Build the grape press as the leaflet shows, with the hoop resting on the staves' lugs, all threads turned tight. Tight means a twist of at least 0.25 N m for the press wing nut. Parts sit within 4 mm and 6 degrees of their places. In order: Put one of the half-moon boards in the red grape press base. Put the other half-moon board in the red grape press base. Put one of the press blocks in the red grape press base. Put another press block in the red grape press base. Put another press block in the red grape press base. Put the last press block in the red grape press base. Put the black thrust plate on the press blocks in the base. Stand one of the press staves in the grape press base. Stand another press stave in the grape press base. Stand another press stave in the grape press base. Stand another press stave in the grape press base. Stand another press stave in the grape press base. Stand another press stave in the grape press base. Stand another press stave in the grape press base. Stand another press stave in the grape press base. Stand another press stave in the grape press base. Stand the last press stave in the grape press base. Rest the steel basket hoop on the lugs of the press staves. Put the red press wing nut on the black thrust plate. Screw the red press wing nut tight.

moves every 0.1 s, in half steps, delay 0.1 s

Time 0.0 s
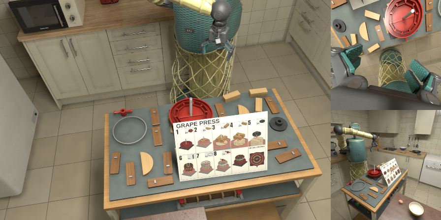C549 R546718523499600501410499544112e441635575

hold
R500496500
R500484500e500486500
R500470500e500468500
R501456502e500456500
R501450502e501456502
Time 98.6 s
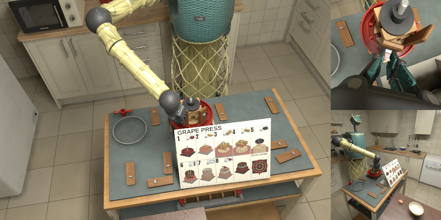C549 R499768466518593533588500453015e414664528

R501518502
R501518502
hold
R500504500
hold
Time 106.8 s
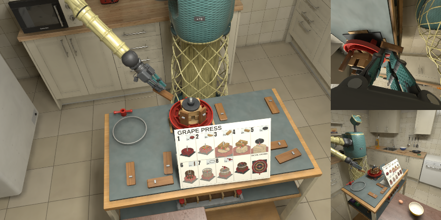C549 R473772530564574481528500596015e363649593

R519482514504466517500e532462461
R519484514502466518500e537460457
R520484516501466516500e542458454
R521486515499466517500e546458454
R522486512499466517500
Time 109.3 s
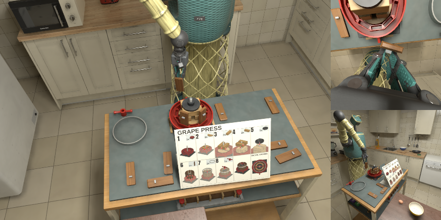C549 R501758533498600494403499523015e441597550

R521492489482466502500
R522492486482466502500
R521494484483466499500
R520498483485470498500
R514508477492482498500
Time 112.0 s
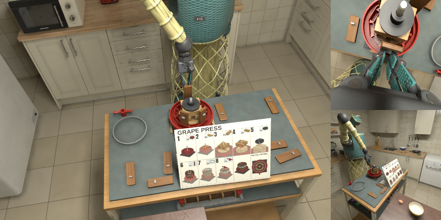C549 R509764520503597475401500487015e447603542

R499516503
R500520500
R500522500
R500522500
R501514502
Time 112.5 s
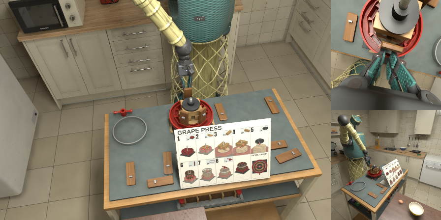C549 R508769520503597475401500487015e445610538

hold
hold
R500500500500500500511
hold
hold
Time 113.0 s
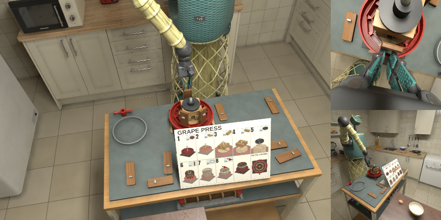C549 R508771521503597474401500487020e444612536

hold
R504496502
R512484511506500501500e529470512
R522476524513500501500e560452519
R547496536521500503500e599460506
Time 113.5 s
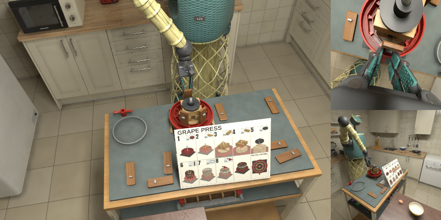C549 R509770522503597476401500487026e447610537

R567524542532498506500e596504476
R579540535538498507500e544556450
R583540525539500506500e519580440
R582536514538500504500e505598437
R587528499538500504503e494614435
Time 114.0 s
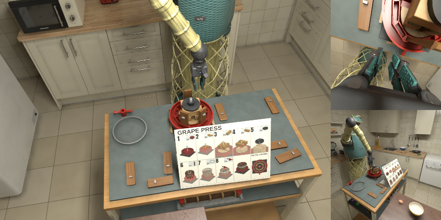C549 R527775530498600504401499486026e464614530

R587524480539500506500e492624439
R582520462541500505500e500626445
R568518447538500504500e507620455
R551516439537500505500
R537514431538500507500
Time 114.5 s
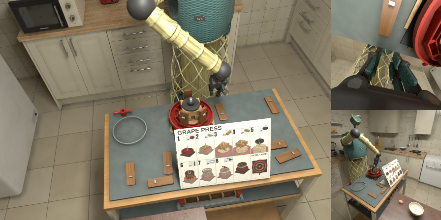C549 R548781523494592539401499486029e465646515

R527514423537500505500e529604474
R520522423537500505500e535604480
R513530432532498506500e545600485
R508536457519500504500
R502536485
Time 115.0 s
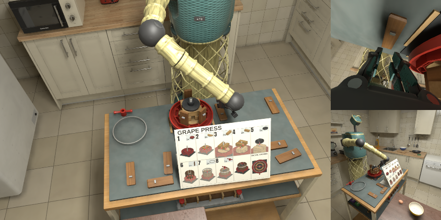C549 R556786504490573568401500485029e474674508

R497526499
R497512502
hold
hold
R502500499
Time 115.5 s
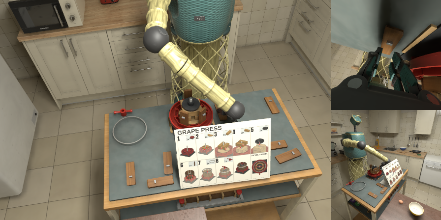C549 R556791502489571570401500485029e476680508

hold
hold
R500514500
R502528499500498500500
R502530499
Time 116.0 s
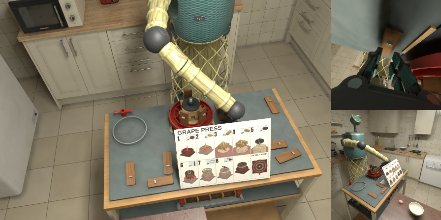C549 R556792501489571570401500485029e477680508

R502522499
R500512500
hold
R500500500
R500500500500500500478
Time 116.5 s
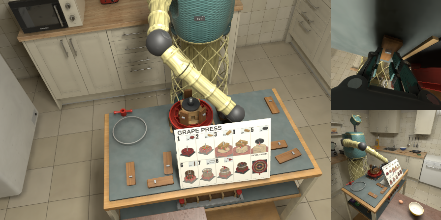C549 R556797501489571570401500484029e479684508

hold
hold
hold
hold
hold
Re486516500
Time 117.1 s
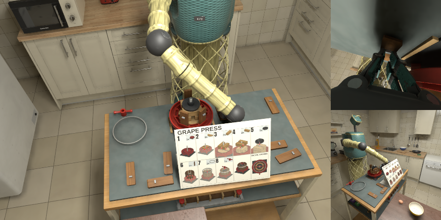C549 R556798501489571570401500484015e479684508

hold
hold
hold
hold
hold
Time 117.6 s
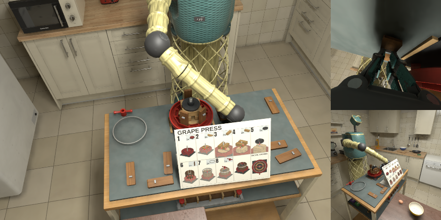C549 R556798501489571570401500484015e477686508

hold
hold
R500500500
Re412634514
R509484503497504499500
R523462509493506497500
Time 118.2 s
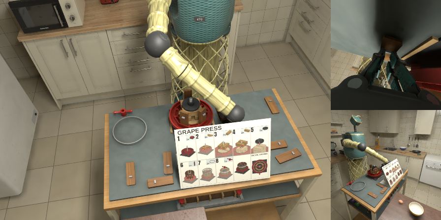C549 R556798501489571570401500484015e477686508

R549456521485512498500
R579464537477520498500
R595474544473522498500
R594476542470524498500e446582497
R582478540469524501500
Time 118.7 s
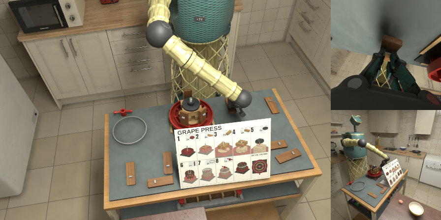C549 R572789508498581558400499498015e482671509

R573478532467530500500
R564474533469528501500
R559478536471526502500
R547480532470524505500
R533478526471524507500e514502500
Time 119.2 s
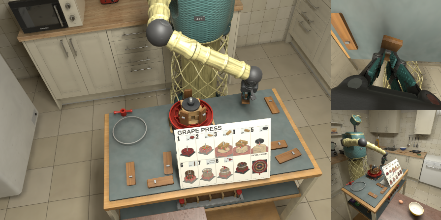C549 R591783518507594533402500521015e483669509

R525478524472524508500e467614486
R521480522473524510500e495570492
R516480518473524510500e544474505
R517478522473524513500e553450509
R506478520474524515500e549460509
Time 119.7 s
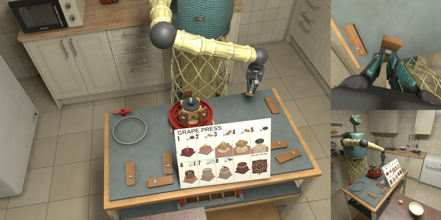C549 R598777524503600506409500542015e487672509

R490478511475524516500e548456512
R479478501475524516500
R474478500476524518500
R463476495477524520500
R452476488477524520500e524454515
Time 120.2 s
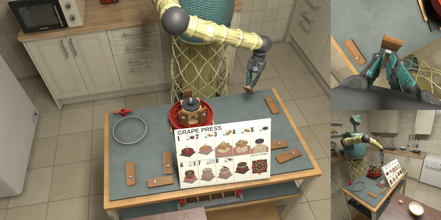C549 R595772527487598483421500561015e499659512

R434478478480524520500e510460512
R421478472481524522500e503458512
R412476466481524522500e494454513
R405478463482524524500e486460511
R399478458483524525500e479464509
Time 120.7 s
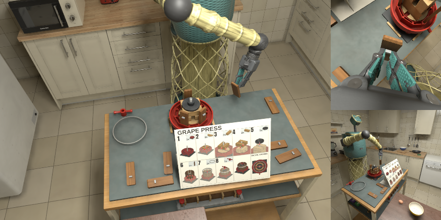C549 R577765521464588470437500577015e501646516

R396480457485524524500e478470507
R399484458486522523500e480476506
R403486460489520524500e480478506
R426498469494514516500e482490502
R454512480e485500498
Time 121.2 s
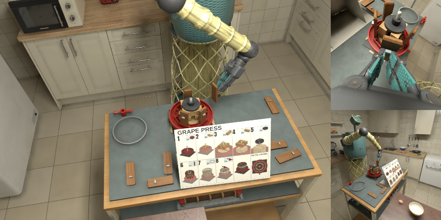C549 R550761510439573469454500589015e495638518

R476514489499500503500e488504496
R490506495
hold
hold
hold
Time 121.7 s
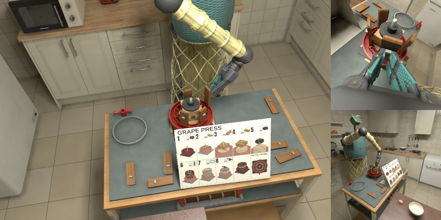C549 R543762507436571469456500590015e492638517

R486510493
R474518488498500501500
R477520491
R490520495e496516493
R499518498
